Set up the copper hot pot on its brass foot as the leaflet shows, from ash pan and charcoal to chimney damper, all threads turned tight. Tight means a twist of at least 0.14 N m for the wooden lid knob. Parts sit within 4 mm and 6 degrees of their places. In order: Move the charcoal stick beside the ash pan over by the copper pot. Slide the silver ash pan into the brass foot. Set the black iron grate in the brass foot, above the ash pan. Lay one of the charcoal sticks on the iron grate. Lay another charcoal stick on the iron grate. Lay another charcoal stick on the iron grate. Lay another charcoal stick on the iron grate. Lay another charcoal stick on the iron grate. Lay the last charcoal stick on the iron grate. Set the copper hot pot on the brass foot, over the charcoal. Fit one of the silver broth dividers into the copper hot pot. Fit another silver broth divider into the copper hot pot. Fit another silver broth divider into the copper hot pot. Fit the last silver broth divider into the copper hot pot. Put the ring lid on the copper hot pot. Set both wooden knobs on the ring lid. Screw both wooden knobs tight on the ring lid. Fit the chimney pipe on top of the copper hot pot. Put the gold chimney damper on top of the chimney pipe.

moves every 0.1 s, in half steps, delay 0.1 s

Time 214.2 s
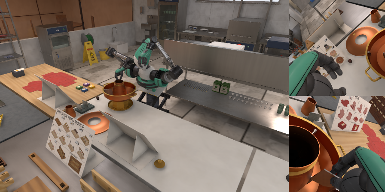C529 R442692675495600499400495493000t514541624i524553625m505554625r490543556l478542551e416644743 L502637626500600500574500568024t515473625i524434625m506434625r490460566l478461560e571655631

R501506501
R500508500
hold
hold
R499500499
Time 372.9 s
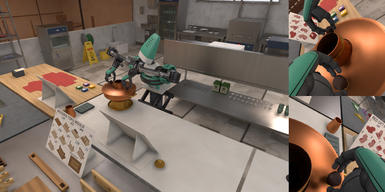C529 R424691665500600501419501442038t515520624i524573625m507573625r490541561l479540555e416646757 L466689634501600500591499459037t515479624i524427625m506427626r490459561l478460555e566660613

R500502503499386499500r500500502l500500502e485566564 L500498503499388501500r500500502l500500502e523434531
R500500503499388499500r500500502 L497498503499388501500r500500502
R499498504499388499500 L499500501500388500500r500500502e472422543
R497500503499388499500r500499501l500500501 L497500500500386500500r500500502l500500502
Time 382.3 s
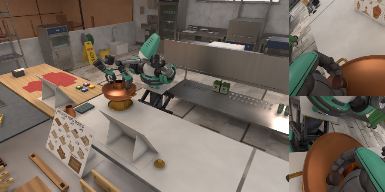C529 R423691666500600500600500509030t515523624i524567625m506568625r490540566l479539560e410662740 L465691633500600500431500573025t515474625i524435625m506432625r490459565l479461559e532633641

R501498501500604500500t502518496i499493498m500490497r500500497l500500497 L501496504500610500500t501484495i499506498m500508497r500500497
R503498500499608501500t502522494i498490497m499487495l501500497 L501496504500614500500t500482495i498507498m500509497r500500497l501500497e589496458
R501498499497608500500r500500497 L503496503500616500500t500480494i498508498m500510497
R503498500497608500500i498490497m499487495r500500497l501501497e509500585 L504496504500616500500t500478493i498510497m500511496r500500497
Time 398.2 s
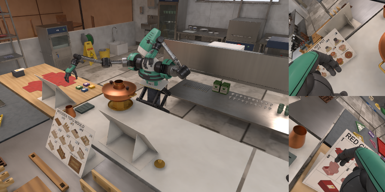C529 R332686657500600499439500421078t515500624i524593626m506593625r490540566l479539559e401670737 L514635612499600499567501574042t515482624i524425625m506424625r490460566l479460559e584651619

B533479570
B530481565
B526484554
B519488540
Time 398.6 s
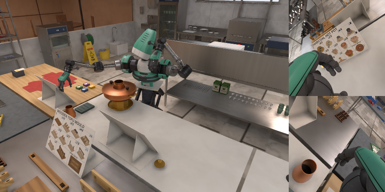C529 R335686614501600500455500410078t515500624i524593626m506593625r490540566l479539559e388670705 L522635604500600500552500585042t515482624i524425625m506424626r490460566l479460559e590651625

B510493522
hold
R503492508
hold
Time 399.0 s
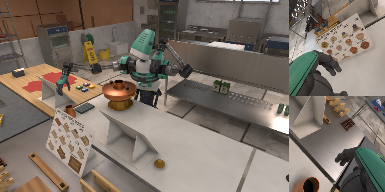C529 R338686602500600500460500408078t515500624i524593626m506593625r490540566l479539559e384670692 L525635602500600500547500588042t515482624i524425625m506424626r490460566l479460559e592651628

hold
hold
hold
hold
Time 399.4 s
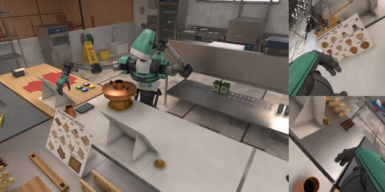C529 R338686602500600500460500408078t515500624i524593626m506593625r490540566l479539559e384670692 L525635602500600500547500588042t515482624i524425625m506424626r490460566l479460559e592651628

hold
hold
hold
R500526500
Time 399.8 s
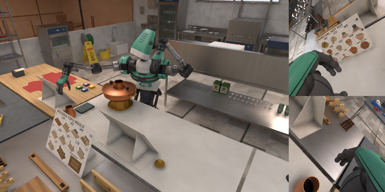C529 R338686603500600500460500408078t515500624i524593626m506593625r490540566l479539559e384670693 L525635603500600500547500588042t515482624i524425625m506424625r490460566l479460559e592651628

R501554499
R501578499
R500588497
R500592497
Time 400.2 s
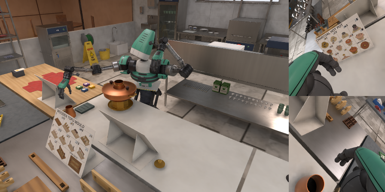C529 R338697602500600500460500408078t515500624i524593626m506593625r490540566l479539559e383674695 L525635603500600500547500588042t515482624i524425625m506424625r490460566l479460559e592651628

R500588497
R501574499
R500556500
R501530501
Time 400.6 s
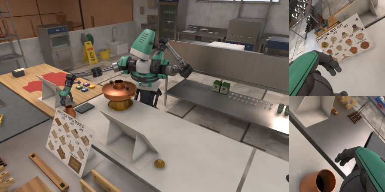C529 R338714602500600500460500408078t515500624i524593626m506593625r490540566l479539559e383682698 L525635603500600500547500588042t515482624i524425625m506424626r490460566l479460559e592651628

hold
hold
hold
hold
R501514499501500501500
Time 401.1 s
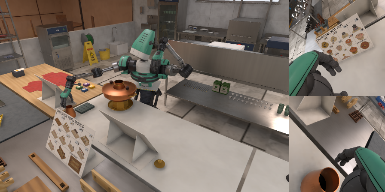C529 R338717602500600500460500408078t515500624i524593626m506593625r490540566l479539559e383683699 L525635603500600500547500588042t515482624i524425625m506424626r490460566l479460559e592651628

R501530499
R501538499
R500532500500502500500
R500518500
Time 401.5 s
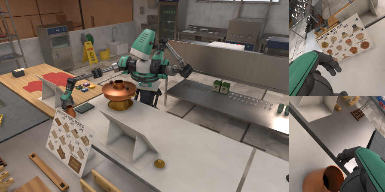C529 R339723602500600501460500408078t515500624i524593626m506593625r490540566l479539559e383685699 L525635603500600500547500588042t515482624i524425625m506424625r490460566l479460559e592651628

R500506500
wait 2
Rt500504500i500498500m500497500
Rt500506500i500496500m500495500
Rt500506500m500495500
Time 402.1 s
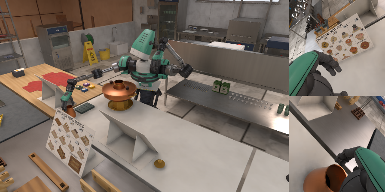C529 R339724601500600500460500408077t515501624i524593626m506593625r490540566l479539559e383686699 L525635603500600500547500588042t515482624i524425625m506424626r490460566l479460559e592651628

Rt500506500i500496500m500495500
Rt500505500i500496500m500495500
Rt500505500i500496500m500495500
Rt500505500i500496500m500495500
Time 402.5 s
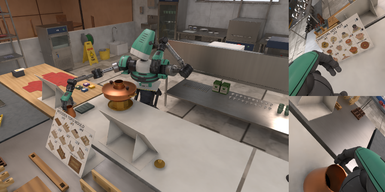C529 R339724601500600501460500408064t515508624i524588626m506586625r490540566l479539559e383686699 L525635603500600500547500588042t515482624i524425625m506424626r490460566l479460559e592651628

Rt499500500i500496500m500495500
Rt500499500i500496500m500495500
Rt500499500i500496500m501500500
Ri500495500m500501500
Ri500495500
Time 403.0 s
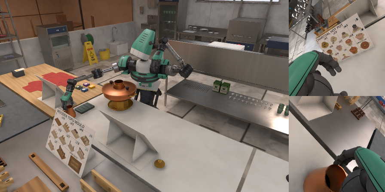C529 R339724601500600500460500408058t515509624i523581626m507582625r490540566l479539559e383686699 L525635603500600500547500588042t515482624i524425625m506424625r490460566l479460559e592651628

Rt500502500i500500499m500499500
Rt500509500i500497500m500495500r500500499
Rt501517498i499493499m500492498r500500497l500500497
Rt501522498i499490499m500490498l501500497
Ri499490499r500500497
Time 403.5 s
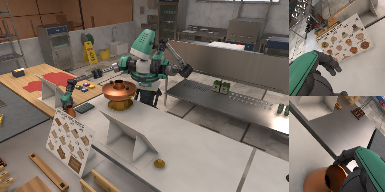C529 R339724602500600501460500408055t515510624i524580625m506581625r490540565l479540559e383686699 L525635603500600500547500588042t515482624i524425625m506424626r490460566l479460559e592651628

R500498500t501522497i499488499m500489498r500500497l501501498
R501492501l500500498
R507472504500498500500r500500497l500500498e494484509
R517446508500494500500r500500497l500500498
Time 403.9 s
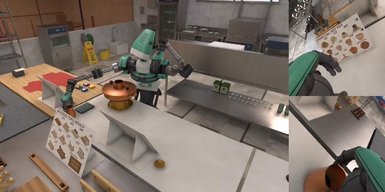C529 R339724602500600501460501408054t515511624i524579626m506580625r490540561l479540555e383686699 L525635603500600500547500588042t515482624i524425625m506424626r490460566l479460559e592651628

R540426517500486500500
R561420526500478500500r500501498l500501498
R574422533500474500500
R580428536500472500500
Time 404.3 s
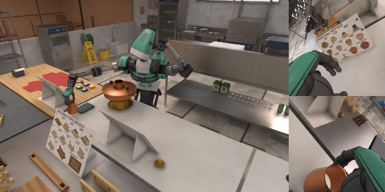C529 R348710606499600501470500405054t515511624i524579626m507580625r490540558l479541553e380681707 L525635603500600500547500588042t515482624i524425625m506424626r490460566l479460559e592651628

R582432539500470500500r499501499l500501499
R585436539501470499500
R585436539501470499500
R587436537500470497500t502522497r500501499
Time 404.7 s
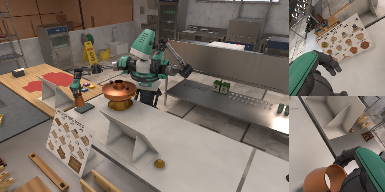C529 R362698612498600500488500401054t515511624i524579626m507580625r490541557l478542552e379679714 L525635603500600500547500588042t515482624i524425625m506424626r490460566l479460559e592651628

R587436537500468497500
R585436539501468499500
R585438539501470499500
R587436537500470497500
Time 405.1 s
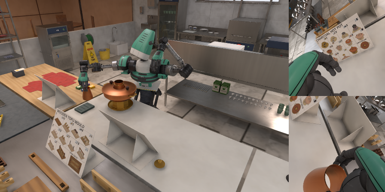C529 R380686620499600500509500400054t515511624i524579626m507580625r490542556l478542551e378676718 L525635603500600500547500588042t515482624i524425625m506424626r490460566l479460559e592651628

R587438537500470497500e500484494
R587436537501468499500e500484489
R585436539501468499500
R587438537501470499500
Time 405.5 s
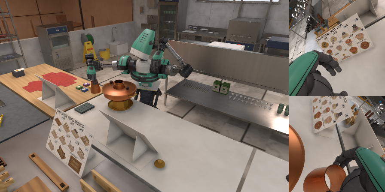C529 R397673628499600500530500405054t515511624i524579626m507580625r490542556l478542551e378673717 L525635603500600500547500588042t515482624i524425625m506424626r490460566l479460559e592651628

R587436537500470497500
R588436539500470500500
R588436539500470500500
R587438537501468499500
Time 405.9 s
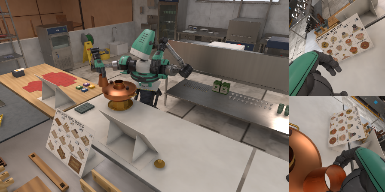C529 R415661635499600500549500413054t515511624i524579626m507580625r490542556l478542551e378670711 L525635603500600500547500588042t515482624i524425625m506424626r490460566l479460559e592651628

R584442537501468499500
R584446537501470499500
R584454537500472497500
R581466535500472497500
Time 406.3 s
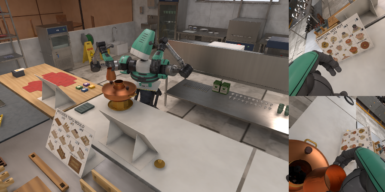C529 R432650643499600500567501426054t515511624i524579626m507580625r490542556l478542551e381666700 L525635603500600500547500588042t515482624i524425625m506424626r490460566l479460559e592651628

R558494526501478499500
R535520515500488500500e499506501
R513522507
hold
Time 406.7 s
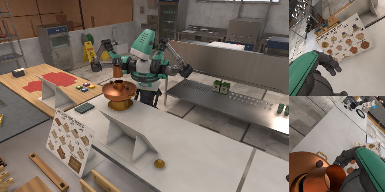C529 R445648649499600500577501437054t515511624i524579626m507580625r490542556l478542551e384664695 L525635603500600500547500588042t515482624i524425625m506424626r490460566l479460559e592651628

R499498501501498499500
hold
R503498500
hold
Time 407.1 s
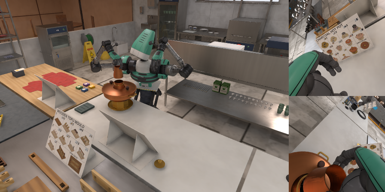C529 R445649649500600500578500438054t515511624i524579626m507580625r490542556l478542551e383665695 L525635603500600500547500588042t515482624i524425625m506424626r490460566l479460559e592651628

hold
R499510501
R499524501503500500500
R499534501
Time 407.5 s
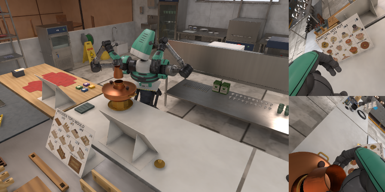C529 R445650649500600500578500438054t515511624i524579626m507580625r490542556l478542551e383665696 L525635603500600500547500588042t515482624i524425625m506424626r490460566l479460559e592651628

R499536501
R499532501
R499526501
R500516500
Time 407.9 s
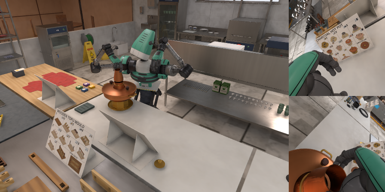C529 R445658649500600502578501438054t515511624i524579626m507580625r490542556l478542551e381669699 L525635603500600500547500588042t515482624i524425625m506424626r490460566l479460559e592651628

R500512500
R500510500
R501512501
R501514501
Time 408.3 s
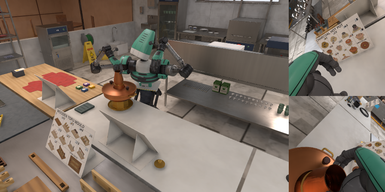C529 R445661649500600502578501438054t515511624i524579626m507580625r490542556l478542551e381671701 L525635603500600500547500588042t515482624i524425625m506424626r490460566l479460559e592651628

R500516500
R499514501
R499512501
R501506501
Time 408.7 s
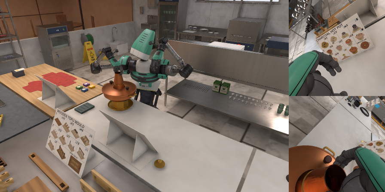C529 R444664649500600502578501437054t515511624i524579626m507580625r490542556l478542551e380673704 L525635603500600500547500588042t515482624i524425625m506424626r490460566l479460559e592651628

hold
hold
R500500500
Rt501516498i499492499m500492498r500501499 Lt500498500i500502500m500503500
Rt500506500i500497500m500497500r500501500 L500498500t500495500m500503499
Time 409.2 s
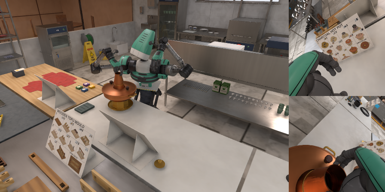C529 R445665649500600502578501438054t515511624i524579626m507580625r490542556l478542551e380673704 L525635603500600500547500588042t515481624i524425625m506424626r490460566l479460559e592651628

Rt500499500i500501500m500501500r500499500 Lt501482497i499509499m500509498r500500498l500500499e507492507
R500498500t500499500r500499500 L500496500t500498500i500501500m500502500r501500500l500500501
R500494500t500499500i500502500m500502500 L506498500t501487497i499508498m500507498r500500499l500500499e516492513
R500484500t500498500i500503500m500503500 L524516487500496500500t499509502i500497501m500497501r500500501l500500501e531504520
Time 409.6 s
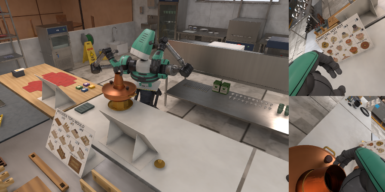C529 R445665649500600502578501438058t515509624i524581626m507582626r490541556l478542551e380673704 L525634603500600500547500588026t516472623i524430625m506431625r490460565l478461559e593650629

R500470500500502500500t500495500i500507500m500506500r500500502l500499501 L548534474500490500500
R500452500500504500500t500494500i500509500m500508500r500499504l500498504 L570548463500486500500
R499444499500508500500i500507500l500499503 L583556455500486500500t500504500
R494448494500514500500t500498500r500499506l501498503 L589558452500484500500m500499500
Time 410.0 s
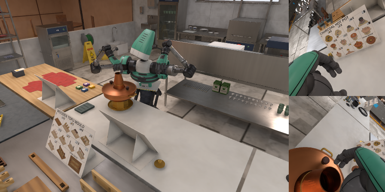C529 R444658649500600502577501436070t515504624i524589626m507588626r490541559l478540554e381671701 L535642597500600500541500591035t515478625i523428626m506428625r490460566l478461560e601654633

R487458490500522500500l501499504 L589558452500482500500
R484470490499524501500r500500504l501499504 L586558453499482499500
R483476492499526501500r500500502l500500503 L586558453499484499500
R484480490500524500500r500500502 L589558452500484500500
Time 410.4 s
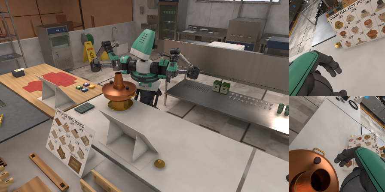C529 R442650647500600501567501425073t515503624i524591626m507590626r490540564l479539558e382665698 L553654587500600500530500595036t515479624i523428626m506428625r490460566l478461560e613662643

R484482490500524500500l500500501 L590558451500482500500
R487486490499524501500 L589560452499482499500
R484488490499526501500 L587560454499484499500
R484488490500526500500 L587558454499484499500
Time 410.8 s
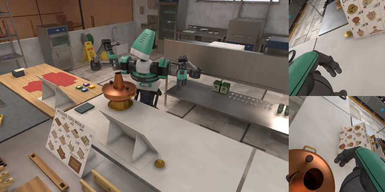C529 R439647645500600501552501415073t515503624i524591626m507590626r490540566l479539559e382662698 L571666577500600500518500598036t515479624i523428626m506428625r490460566l478461560e620666653

R484488490500526500500e499484510 L587558451500484500500
R486486489499524499500e497478517 L587560451500482500500
R486486489497524500500e496476521 L587560454499482499500
R484488490499524501500 L587560454499482499500
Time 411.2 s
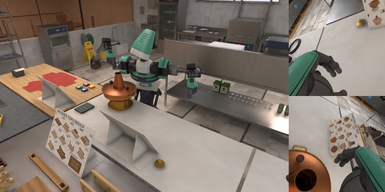C529 R435644643501600501536500407073t515503624i524591626m507590626r490540566l479539559e382659700 L589679567499600500506500600036t515479624i523428626m506428625r490460566l478461560e623667659

R486488492500526500500 L586556453499484499500
R486488489500526500500 L586560453499484499500
R486488489500524500500e503480506 L586560453499484499500
R484488490499524501500e503476511 L586558453499482499500
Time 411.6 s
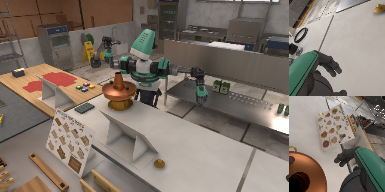C529 R432642640501600500517500401073t515503624i524591626m507590626r490540566l479539559e383655701 L609692556500600500493500600036t515479624i523428626m506428625r490460566l478461560e623668659

R486488492499524501500e503478508 L586558453499482499500
R484490490500526500500e503480508 L586560453499484499500
R486486489500524500500e504474510 L586556450499484499500
R486490492499524501500e504480507 L584560451500482500500
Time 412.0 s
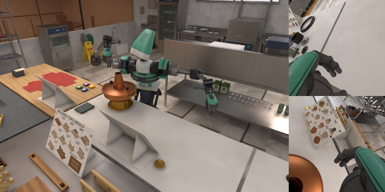C529 R429640638500600500501500400073t515503624i524591626m507590626r490540566l479539559e383651702 L625703547500600500483500599036t515479624i523428626m506428625r490460566l478461560e621670655

R489488492499520501500e506480503 L580554453499484499500
R490492493500516500500e506482503 L566546461499486499500
R493494496500512500500e504486504 L549534470499490499500
R496496499e501492504 L525518483499494499500e476500471
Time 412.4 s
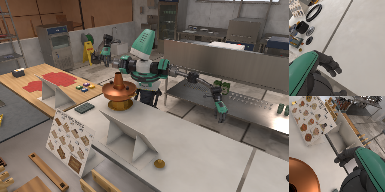C529 R427638637500600500487500401073t515503624i524591626m507590626r490540566l479539559e384647704 L641714538499600501473499596036t515479624i523428626m506428625r490460566l478461560e614673644

L506504491e491494486
hold
hold
hold
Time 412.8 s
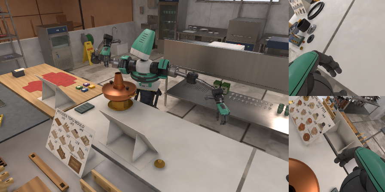C529 R427637637500600500486500401073t515503624i524591626m507590626r490540566l479539559e384646704 L643715537500600500471500596036t515479624i523428626m506428625r490460566l478461560e610673639

B500503494
B501508483
B501514470
B501519458
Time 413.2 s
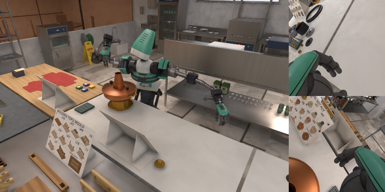C529 R426637639500600500483500402073t515503624i524591626m507590626r490540566l479539559e385646706 L639715532500600500474500597036t515479624i523428626m506428625r490460566l478461560e610673637

B502524447
B503528438
B503532430
B503535424
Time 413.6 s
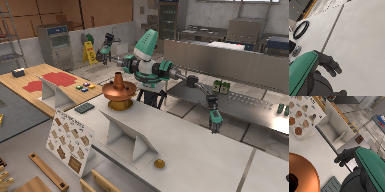C529 R424637648500600500468500405073t515503624i524591626m507590626r490540566l479539559e393646720 L617715509500600500490500599036t515479624i523428626m506428625r490460566l478461560e606673619

B504536420
B504537418
B504537419
B504536422
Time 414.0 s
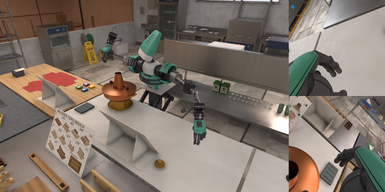C529 R423637662500600500447500415073t515503624i524591626m507590626r490540566l479539559e410646739 L580715483500600500513500599036t515479624i523428626m506428625r490460566l478461560e594673593

R500500500 B504533427
B503530433
B502526442
B501522452
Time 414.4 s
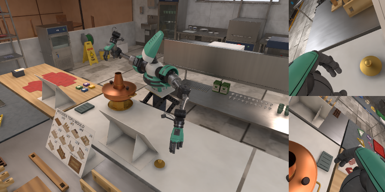C529 R426637675500600500429500429073t515503624i524591626m507590626r490540566l479539559e432646755 L539715466500600500534500594036t515479624i523428626m506428625r490460566l478461560e575673568

B501517463
B501511476
B501505489
hold
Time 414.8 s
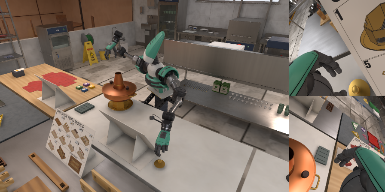C529 R427637679500600500424500435073t515503624i524591626m507590626r490540566l479539559e439646759 L525716462500600500541500591036t515479624i523428626m506428625r490460566l478461560e568673562

hold
hold
hold
hold
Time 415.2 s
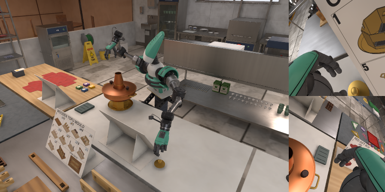C529 R427638680500600500424500435073t515503624i524591626m507590626r490540566l479539559e440646759 L524715463500600500541500591036t515479624i523428626m506428625r490460566l478461560e568673561

hold
hold
hold
hold
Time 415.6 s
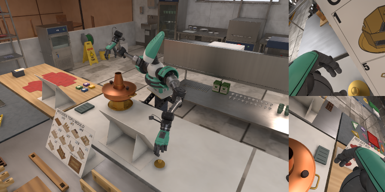C529 R427638680500600500424500435073t515503624i524591626m507590626r490540566l479539559e440646759 L524715463500600500541500591036t515479624i523428626m506428625r490460566l478461560e568673561

hold
L503520503
L504540504
L509560506
L510564504
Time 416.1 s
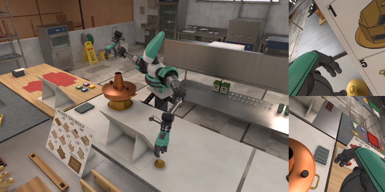C529 R427638680500600500424500435073t515503624i524591626m507590626r490540566l479539559e440646759 L525719463500600500541500591036t515479624i523428626m506428625r490460566l478461560e569674562

L509558503500498500500
L503544503
L500524503
hold
